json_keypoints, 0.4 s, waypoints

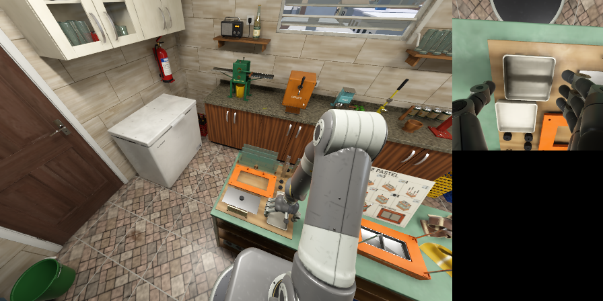R 436 12 73, 0 0 -100, 3 100 0, 120, tips 0 -73 176, 30 70 178, 0 70 178, -30 71 178. Base. Camera 16 184 934, 66 24 -72, 34 -94 0
{"arm": {"points": [435.8, 12.4, 193.5, 433.2, -57.9, 73.7, 437.9, 81.9, 73.2], "thumb": [0.0, -72.8, 175.9], "index": [30.3, 70.0, 177.7], "middle": [0.0, 70.4, 177.9], "ring": [-30.3, 70.8, 178.3]}, "base": [0.0, 0.0, 0.000]}

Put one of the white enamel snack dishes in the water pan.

{"arm": {"points": [434.1, 10.5, 153.2, 431.5, -58.1, 32.6, 437.4, 81.0, 33.7], "thumb": [0.0, -72.3, 175.3], "index": [30.3, 70.4, 177.7], "middle": [0.0, 70.5, 177.7], "ring": [-30.3, 70.7, 178.4]}}
